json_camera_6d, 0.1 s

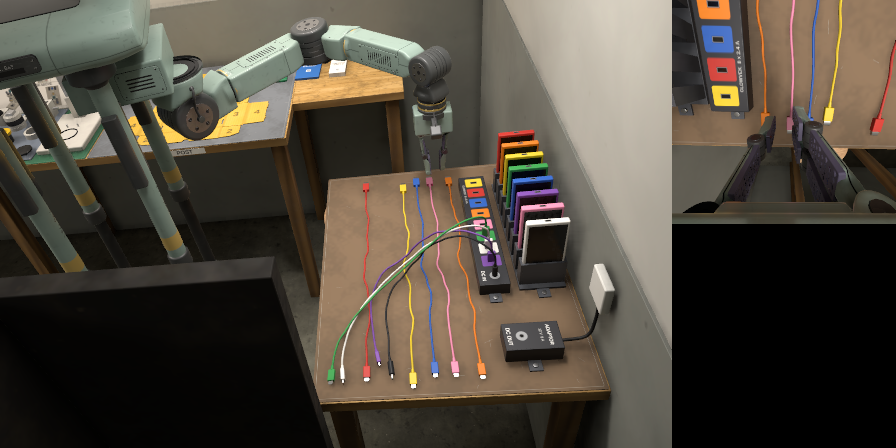R 236 -146 1360, 15 77 62, -99 10 12, 21. Base. Camera 1665, -15 -74 -66
{"arm": {"position": [0.236, -0.146, 1.360], "rotation": [-0.027, 0.634, -0.773, -0.989, 0.098, 0.115], "gripper": 0.021}, "base": [0.000, 0.000, 0.000]}

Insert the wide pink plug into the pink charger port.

{"arm": {"position": [0.227, -0.154, 1.382], "rotation": [-0.007, 0.735, -0.678, -0.990, 0.093, 0.111], "gripper": 0.021}, "base": [0.000, 0.000, 0.000]}
